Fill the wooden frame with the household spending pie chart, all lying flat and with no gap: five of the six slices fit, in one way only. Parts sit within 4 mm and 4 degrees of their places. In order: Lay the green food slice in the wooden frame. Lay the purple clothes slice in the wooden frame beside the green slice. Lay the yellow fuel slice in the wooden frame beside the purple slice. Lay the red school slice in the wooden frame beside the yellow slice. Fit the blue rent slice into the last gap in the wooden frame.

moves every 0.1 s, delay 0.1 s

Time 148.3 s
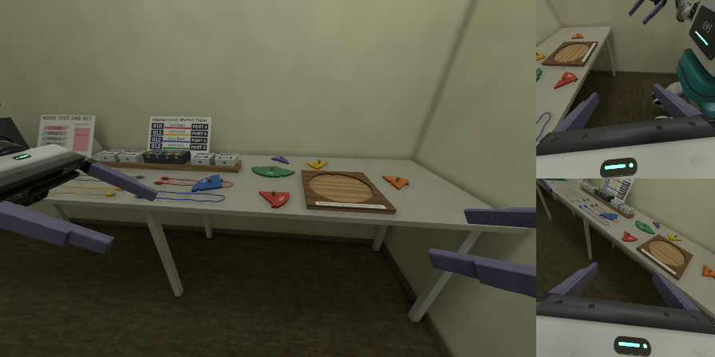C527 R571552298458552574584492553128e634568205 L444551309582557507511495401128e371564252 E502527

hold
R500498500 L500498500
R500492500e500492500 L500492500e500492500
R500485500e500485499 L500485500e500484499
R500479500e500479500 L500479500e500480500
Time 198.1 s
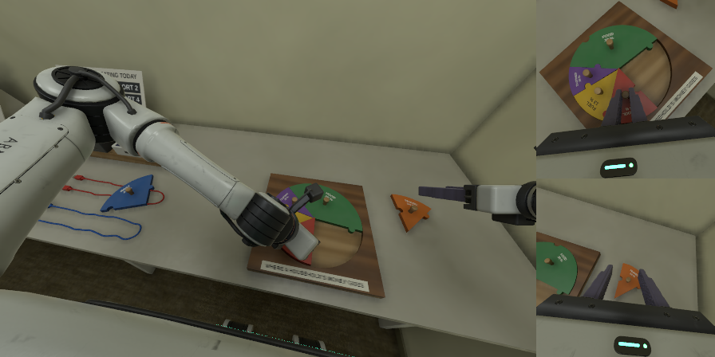C548 R610593319500573568600500500060e637536203 L525617301538587533565500424016e436531310 E510548

L499504500
L499504500
hold
L500501500
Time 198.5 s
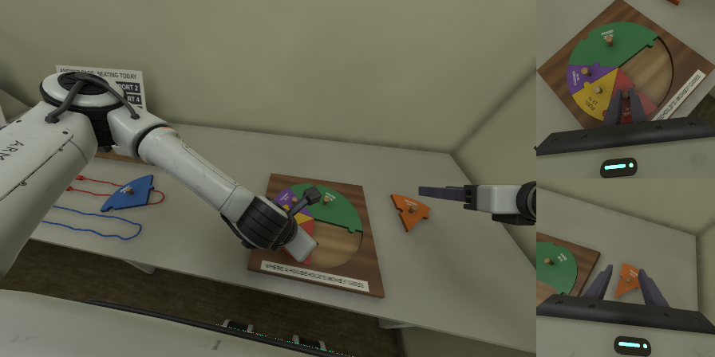C548 R610593319500573568600500500060e637536203 L524619301538587533565500424016e436533310 E510548

hold
hold
L500501500500500500519
hold
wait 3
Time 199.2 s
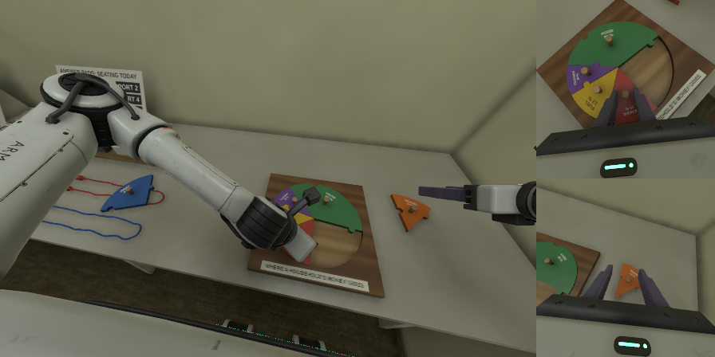C548 R610593319500573568600500500060e637536203 L524619301538587533565500424035e436533310 E510548

hold
L497491498
L492474493e492479498
L484467498500497500500
L475471511501491500500
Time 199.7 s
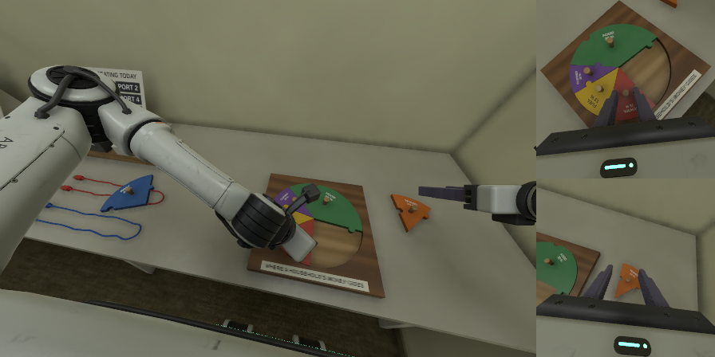C548 R610593319500573568600500500060e637536203 L523614300538587533565500424035e434529309 E510548

L469481525501486500524
L467490533501483499500e471493492
L467495537501482499500e472496492
L468497538501481499500e475499493
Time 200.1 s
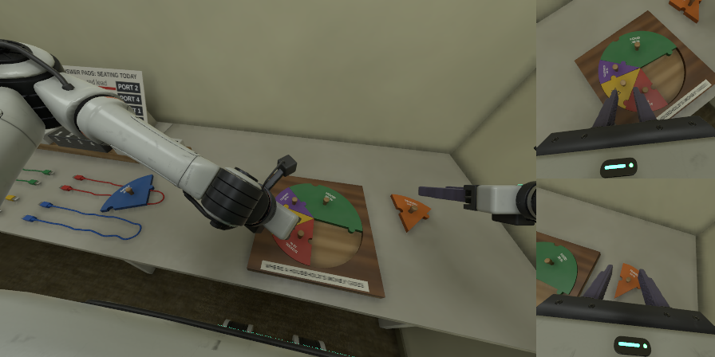C548 R610593319500573568600500500060e637536203 L510605309532586540579500438035e421523306 E510548

L467499538501481500500e480501493
L467500537501481500500e482502493
L467500537502481500500e484502494
L467500536502482500500e486502494
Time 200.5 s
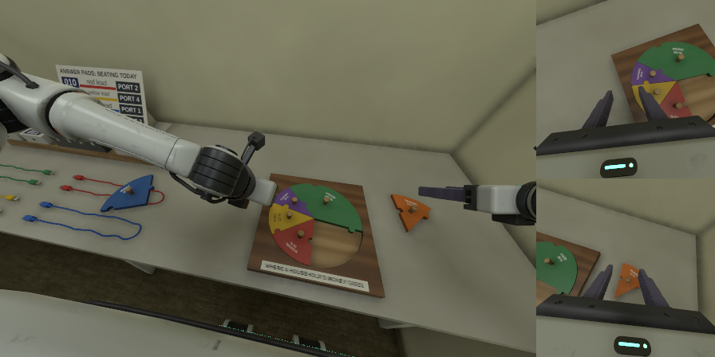C548 R610593319500573568600500500060e637536203 L495604326520585549593499464059e411523303 E510548

L466500533502482500500e489503495
L466500529502481500500e491502496
L464500526502481500500
L463500523501482501500
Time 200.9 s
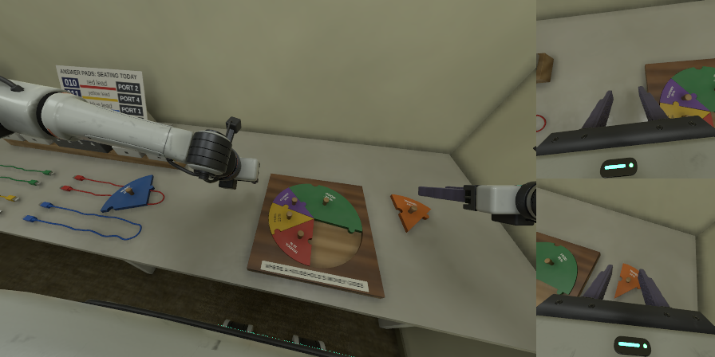C548 R610594319500573568600500500060e637536203 L480604341505584555600499492059e405525301 E510548

L463500520501482501500
L462500516502481500500
L461500513502481500500e490501494
L459500510502482501500e492498494
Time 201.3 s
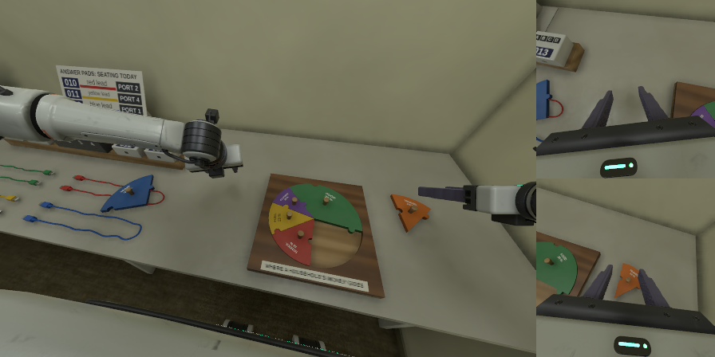C548 R610594319500573568600500500060e637536203 L463604350489583555598500521059e400526298 E510548

L459499506502482501500
L458499502501481501500
L457500499501481501500
L457501496501482502500
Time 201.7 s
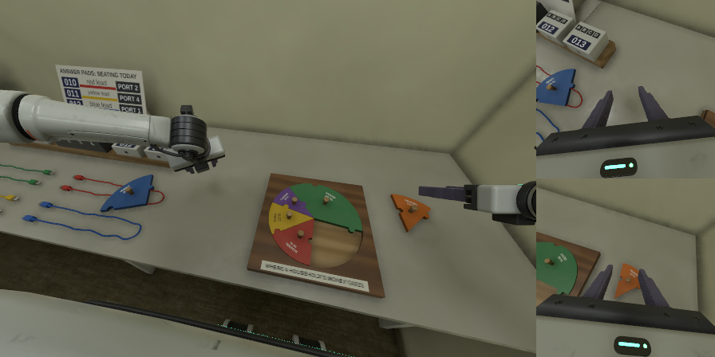C548 R610593319500573568600500500060e637536203 L444604353473581552588499548059e395526295 E510548

L456501493501482502500e487502490
L455500491501481501500e486500488
L454500489501481501500e486500487
L454501488501481502500
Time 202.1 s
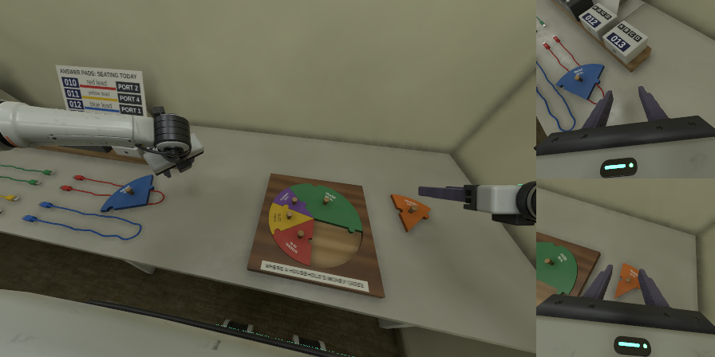C548 R610593319500573568600500500060e637536203 L425604350458580543571500571059e389527290 E510548

L454502488501482502500
L454505487501482501500
L453508488501482501500
L453511489500482502500
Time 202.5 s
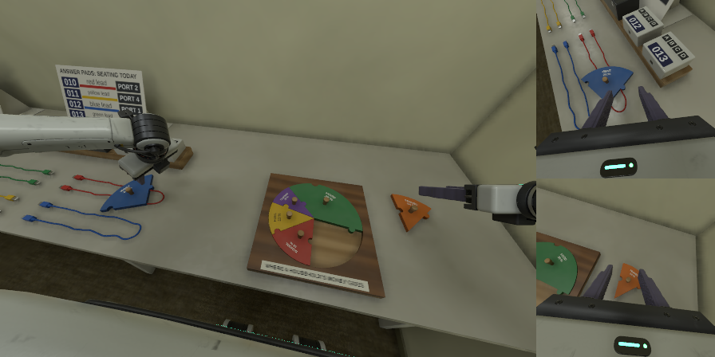C548 R610593319500573568600500500060e637536203 L404605344446579530548499588059e382529283 E510548

L460515491500485502500
L472518495500491501500
L483515497500495501500
L494507499
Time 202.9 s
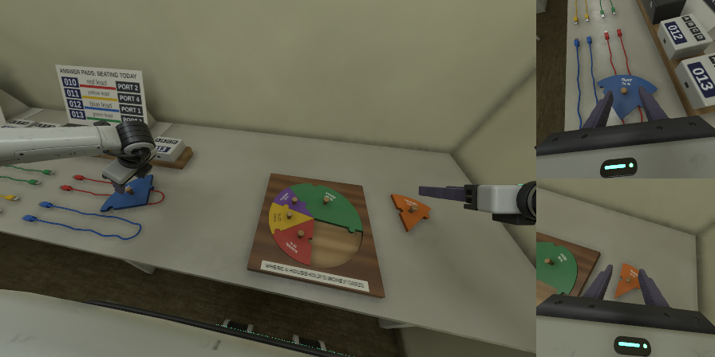C548 R610593319500573568600500500060e637536203 L386612341439577518528500596059e378533279 E510548

hold
hold
hold
hold
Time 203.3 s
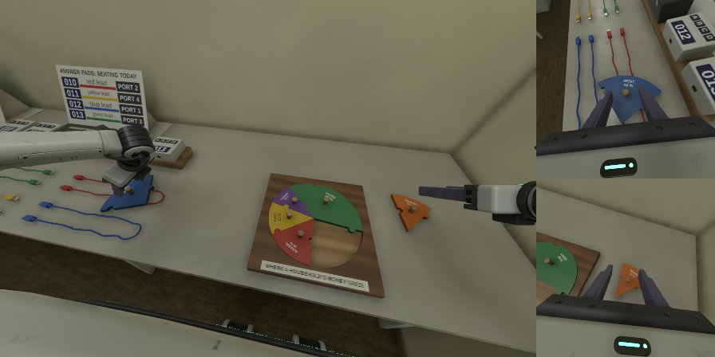C548 R610593319500573568600500500060e637536203 L385614340438577517526500597059e378534279 E510548

L495509501500500500484e500499500
L491518502500500499474e500502500
L491519503e500505501
L493514502e501504501
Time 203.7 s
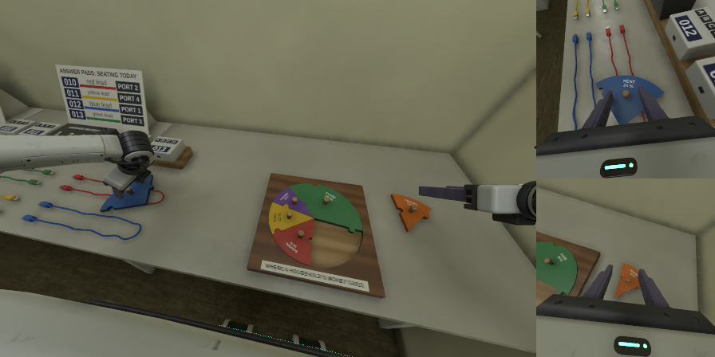C548 R610593319500573568600500500060e637536203 L382618341439578516526500597053e379534279 E510548

L497508501
hold
hold
L500500499500500500466
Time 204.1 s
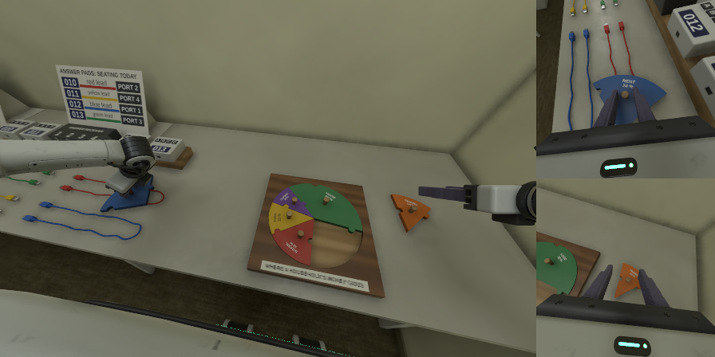C548 R610593319500573568600500500060e637536203 L381622342439578517526500597033e379535279 E510548

hold
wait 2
L499499500
L499494500
L500488500
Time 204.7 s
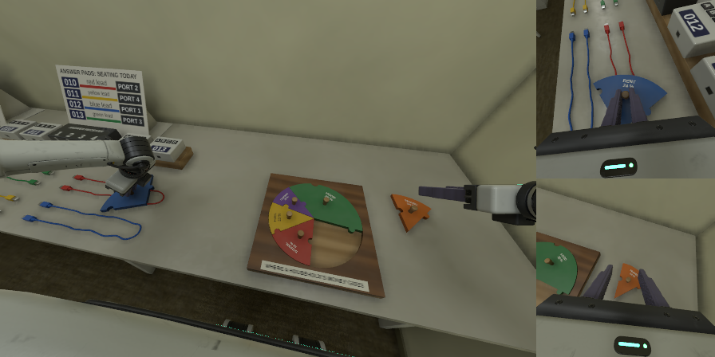C548 R610593319500573568600500500060e637536203 L381622341439578516526500597017e379535279 E510548

L501482500
L501480500
L500487500
hold
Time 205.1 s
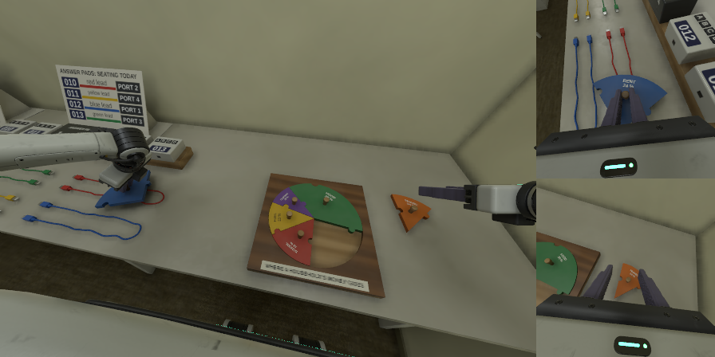C548 R610593319500573568600500500060e637536203 L381615341439578517526500597017e377533277 E510548

hold
L502481501500501501500
L506464502500504500500
L516471504500510500500
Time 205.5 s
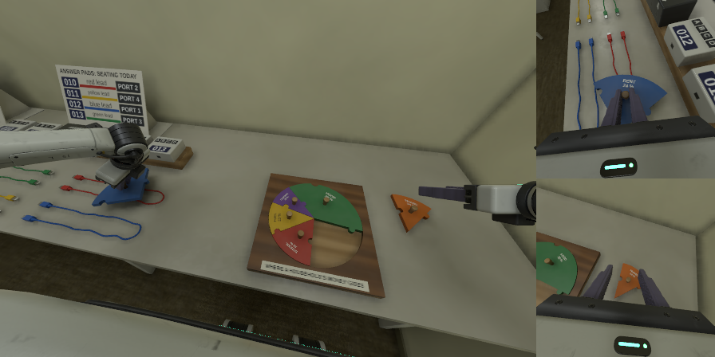C548 R610593319500573568600500500060e637536203 L381611341439577517527500596017e377532276 E510548

L526488507500515501500
L531496510500518501500e502495503
L532497509500519500500e502494502
L532498508500518499500
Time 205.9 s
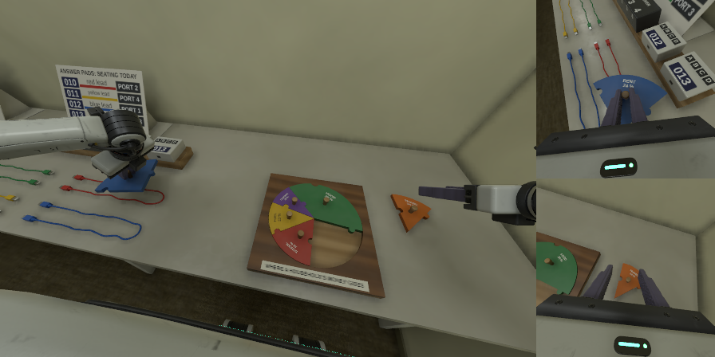C548 R610593319500573568600500500060e637536203 L391603344443577529547500589017e376530275 E510548

L532499508500518499500
L532499508500518500500
L532499508500519500500
L532499508500519500500
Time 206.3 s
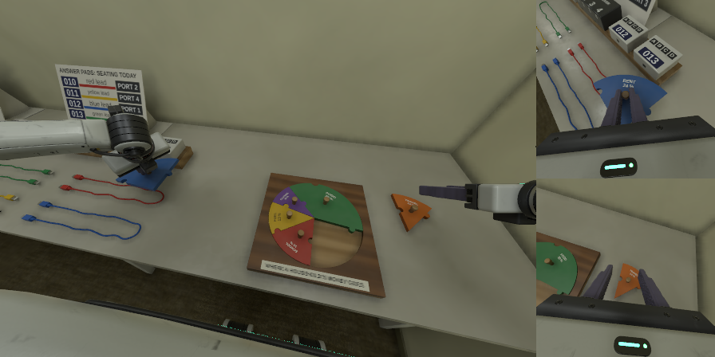C548 R610593319500573568600500500060e637536203 L406601348454577544569500572017e377529277 E510548

L532500507500518500500
L533500507500518500500
L533499507500519499500e503496503
L532499507500519499500
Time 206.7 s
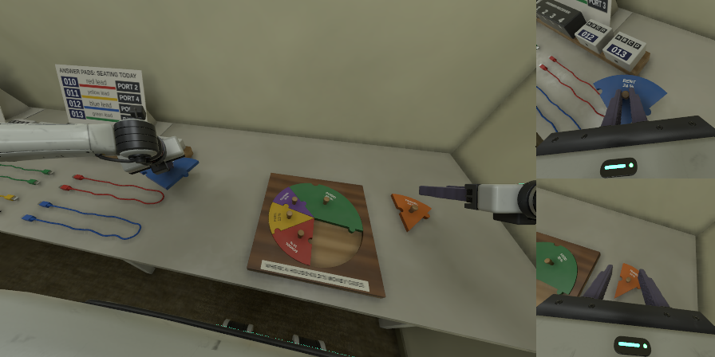C548 R610593319500573568600500500060e637536203 L420601351469577555587501549017e379529279 E510548

L533499506500518500500
L533500504500518500500
L533500504501519499500
L532500503501519499500
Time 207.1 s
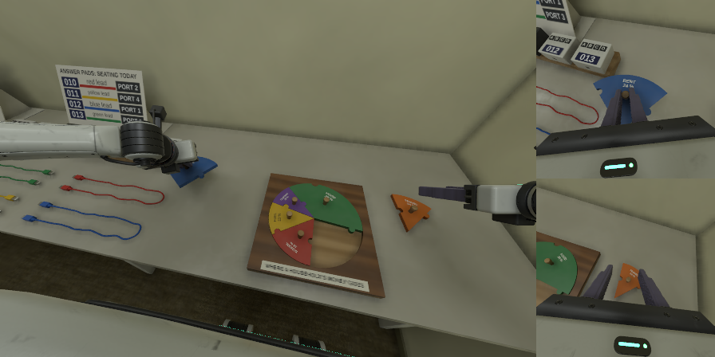C548 R610593319500573568600500500060e637536203 L435602354486578561598501522017e380528280 E510548

L532499501500518500500e502496503
L532499500500518500500e504496504
L532499499500519500500e504497504
L532500497500519500500e502498503
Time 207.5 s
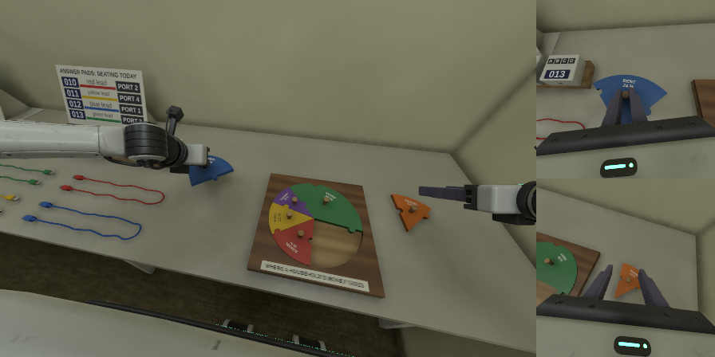C548 R610593319500573568600500500060e637536203 L450601355504577563600500493017e381527282 E510548

L531500496500518499500e504498504
L531500495500518500500
L531499494500519500500
L531500493500518500500
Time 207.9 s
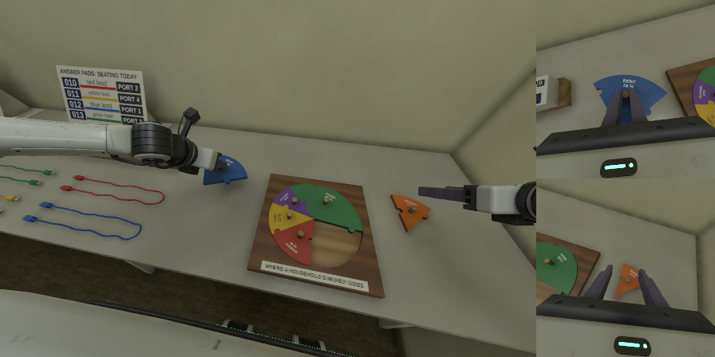C548 R610594319500573568600500500060e637536203 L464602353522577559594500465017e384527284 E510548

L530499492500518499500
L530499490500519499500e508494506
L530499489500519500500e510493508
L529500488500518500500e512493509
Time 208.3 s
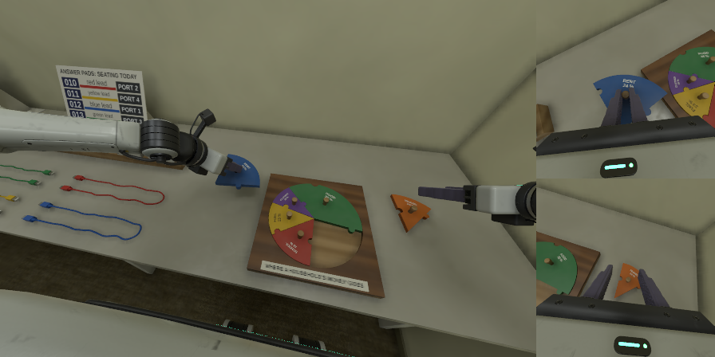C548 R610594319500573568600500500060e637536203 L478602349539577550580500440017e387525287 E510548

L529500487500518500500
L528499486500518500500
L528499485500518499500
L528499483500519499500
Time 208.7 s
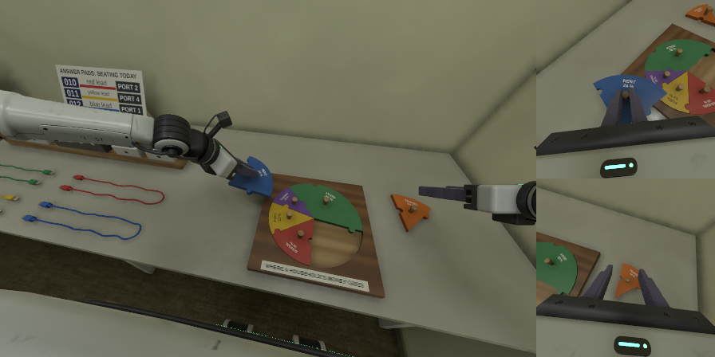C548 R610593319500573568600500500060e637536203 L491602344551578537560500420017e392522291 E510548

L528499482500519500500
L528500481501518500500e516500511
L527500480501519500500e516503511
L526500479500519500500
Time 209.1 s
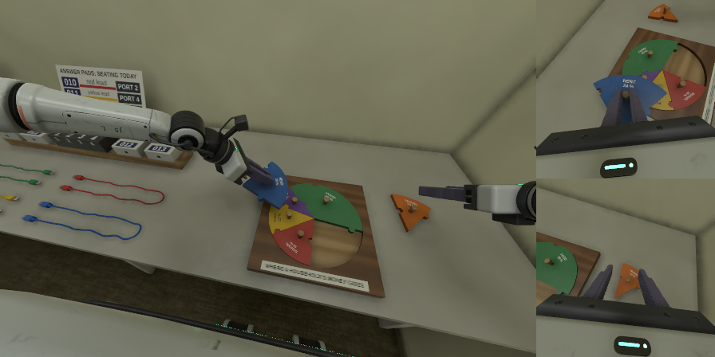C548 R610593319500573568600500500060e637536203 L504602336560577522534500406017e398521296 E510548

L526500478500519500500
L526499478500518499500
L525499478500518499500
L524500477500519500500
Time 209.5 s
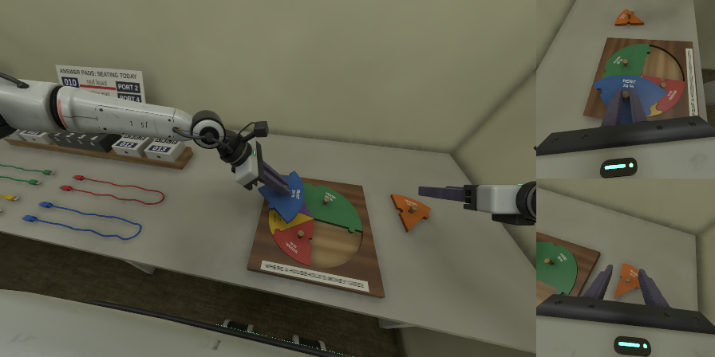C548 R610593319500573568600500500060e637536203 L515602326563577504506500400017e405526301 E510548

L525500477500519500500
L525500478500518499500
L524501478500518499500
L524501478500518500500
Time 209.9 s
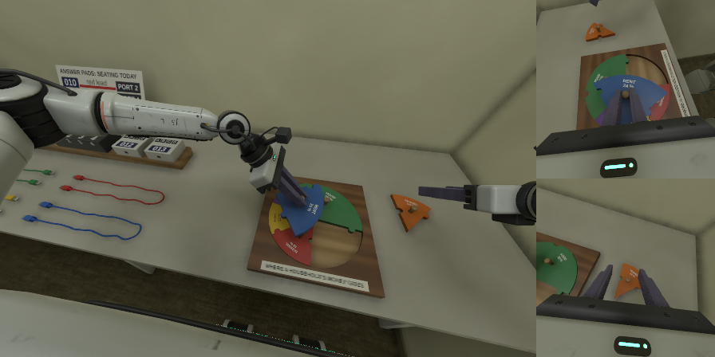C548 R610593319500573568600500500060e637536203 L526602316562577485477499403017e415531305 E510548

L524501478501518500500
L524501478501518499500
L523502478500518499500
L523504478500518500500e539507504
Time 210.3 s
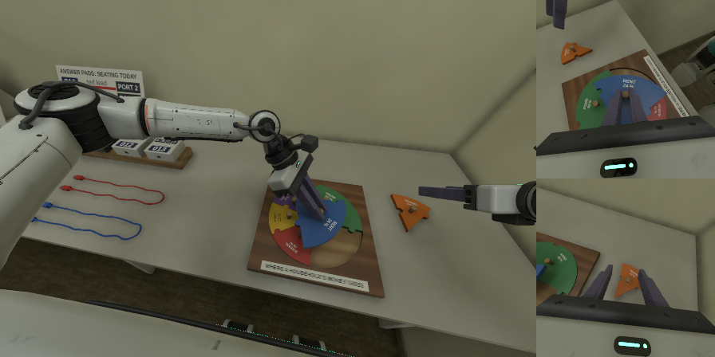C548 R610593319500573568600500500060e637536203 L537602306555577468450500413017e428536309 E510548

L522507479500517500500
L515516486500511500500
L507524494500505500500
L501524499
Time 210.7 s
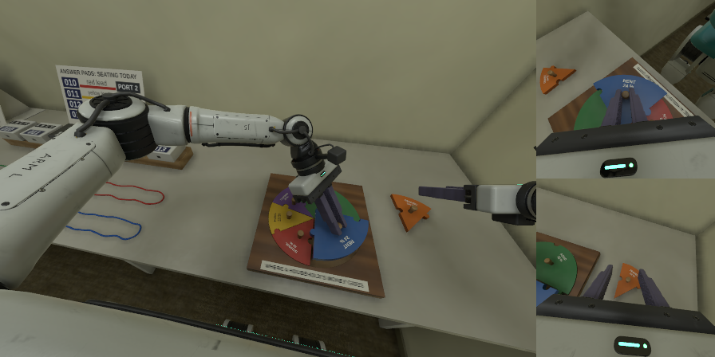C548 R610593319500573568600500500060e636536203 L546607297546577456431500428017e443541310 E510548

L500518500
L500509500
hold
hold
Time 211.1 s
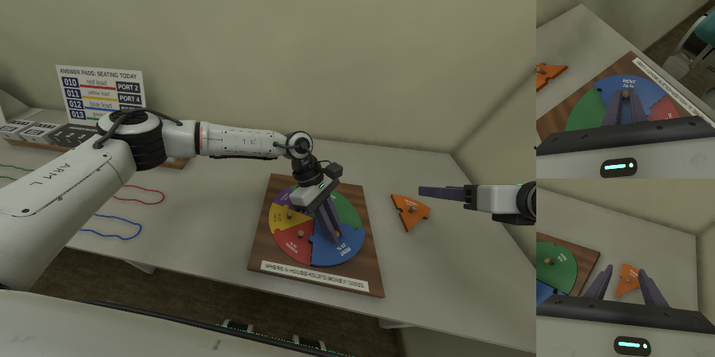C548 R610593319500573568600500500060e637536203 L547615297545577455430500429017e445546309 E510548

hold
L500501501
hold
L500502500
L500503500
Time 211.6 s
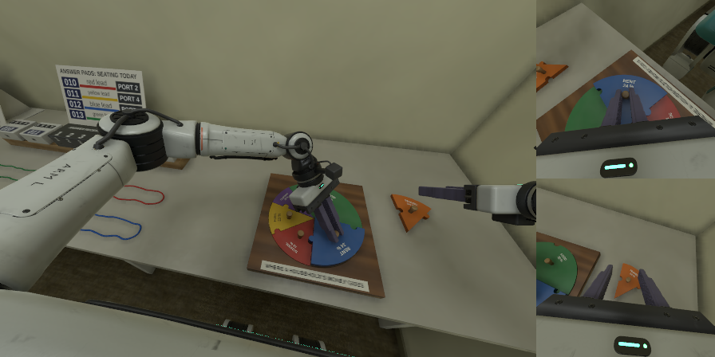C548 R610593319500573568600500500060e637536203 L547615297545577455430500429017e445546309 E510548

L500505500
L500506500
L500505500
L500504500
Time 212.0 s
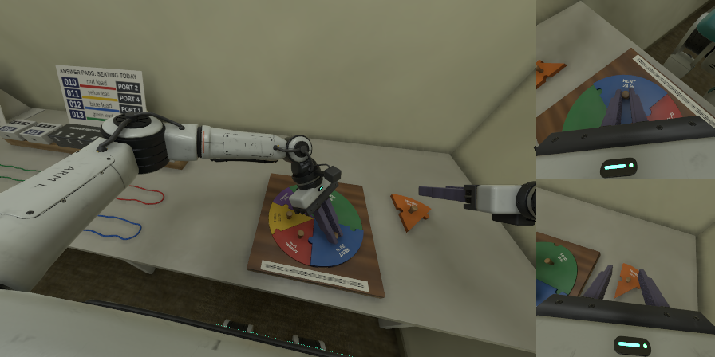C548 R610593319500573568600500500060e637536203 L547617297545577455430500429017e446547309 E510548

L500504500
hold
L500501500
hold
hold
L500501500500500500519
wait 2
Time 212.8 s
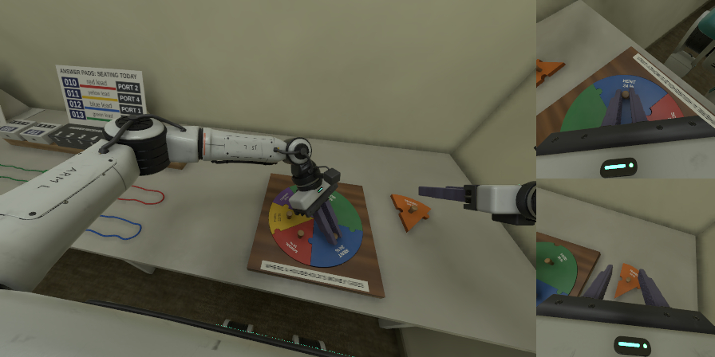C548 R610593319500573568600500500060e637536203 L547619297545577455430500429017e446548309 E510548

hold
hold
hold
L497491503
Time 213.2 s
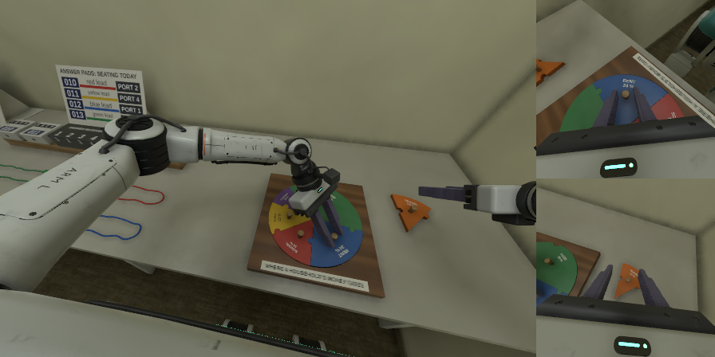C548 R610593319500573568600500500060e637536203 L547619297545577455430500429036e446548309 E510548

L492475508
L483466513500497500500
L471469516500492500500
L462476519500488499517e449480497
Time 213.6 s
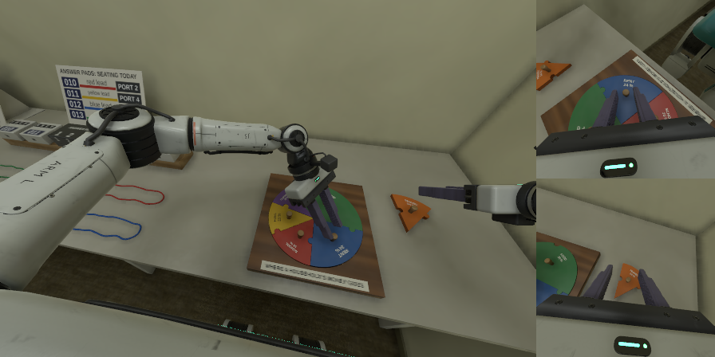C548 R610593319500573568600500500060e636536203 L543610300546577456431500427036e441543310 E510548

L456484520499485499500
L453489519498483499534
L452491520499482499500
L452493520499483500500
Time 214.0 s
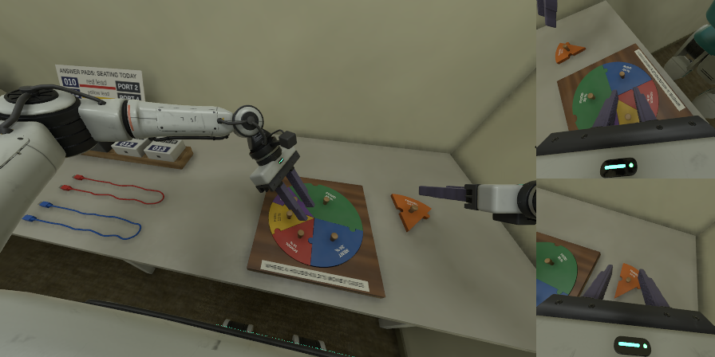C548 R610593319500573568600500500060e637536203 L524601309556576468450500414036e416536306 E510548

L452493520499483500500
L456494518499484500500e458492473
L463496515500486500500
L475497511500491500500
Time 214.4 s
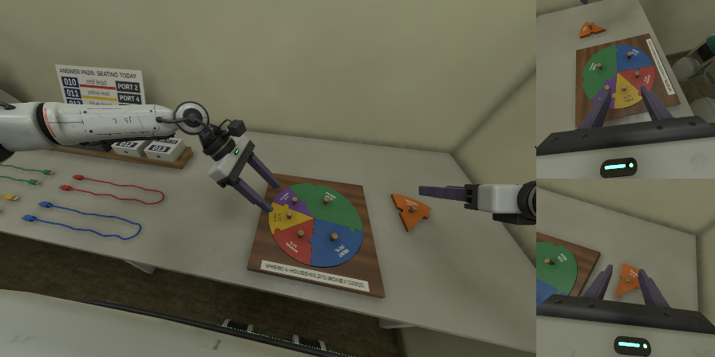C548 R610593319500573568600500500060e637536203 L503598318564575483475500403070e394534295 E510548

L489499505500496500500
hold
hold
hold
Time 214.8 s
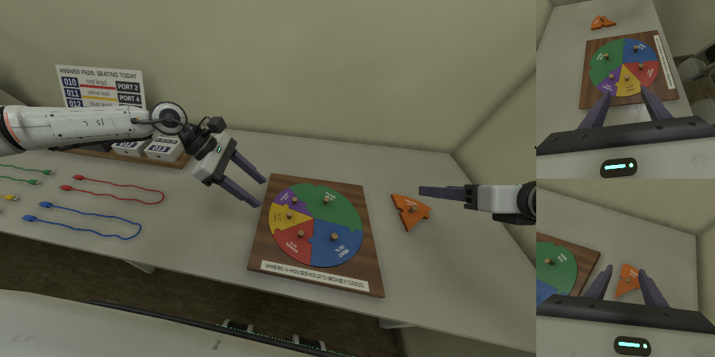C548 R610593319500573568600500500060e637536203 L496597321565575489484500401070e389533290 E510548

hold
hold
hold
hold
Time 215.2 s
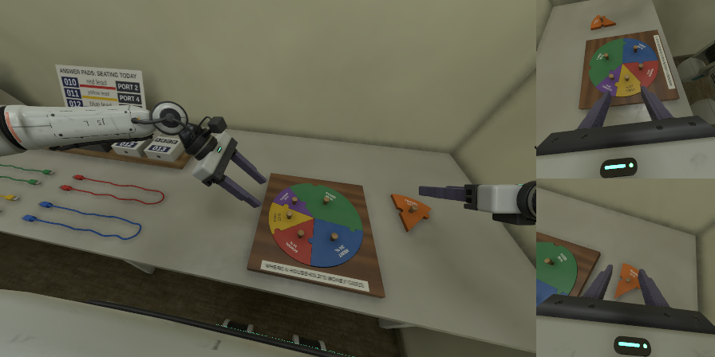C548 R610593319500573568600500500060e637536203 L496597321565575489483500401070e389533290 E510548

hold
hold
hold
hold
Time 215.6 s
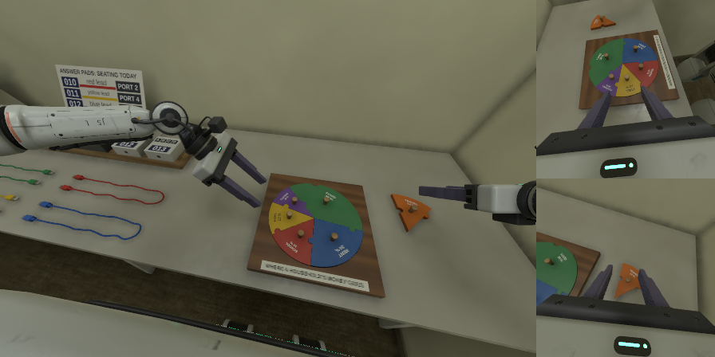C548 R610593319500573568600500500060e637536203 L496597321565575489483500401070e389533290 E510548

done
